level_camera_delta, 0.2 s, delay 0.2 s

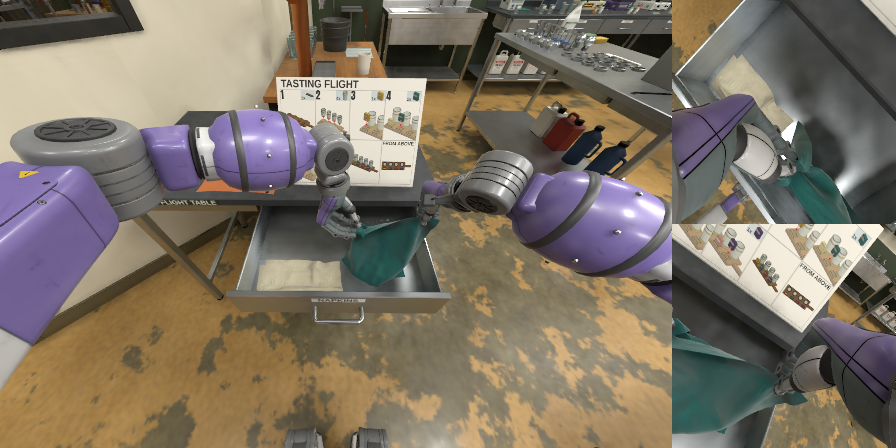R 206 399 350, 0 100 0, 0 0 100, 0, tips 14 42 126, 22 51 126, 3 50 126, -13 47 122. L 43 425 351, 67 74 -8, 74 -67 -8, 0, tips 15 -36 125, 22 -49 125, 3 -47 126, -12 -47 122. Base. Head 0 50. Camera 1330, 0 77 64, 100 0 0

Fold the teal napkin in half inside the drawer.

R500475504t502516495i499491496m501495498r500500500 L500476504t501486496i499508497m501504498r500499500
